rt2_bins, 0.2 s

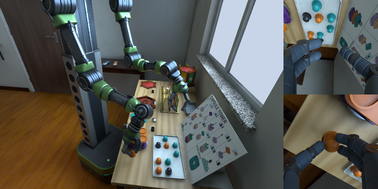R 524 -282 79, 0 0 -100, 33 94 0, 17, tips 0 -18 146, 12 15 146, -12 17 147. L 643 12 221, 23 -44 -87, 89 46 0, 30, tips 0 24 146, 12 -23 146, -12 -23 147. Base. Camera 809 -675 722, -44 73 -53, 85 53 3

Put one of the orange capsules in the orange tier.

0 132 150 145 128 128 155 250 128 128 128 128 128 128 128 128 128 128 128 128 128 128 128 194 128 128 128 128 128 128 128 128 128 128 128 128
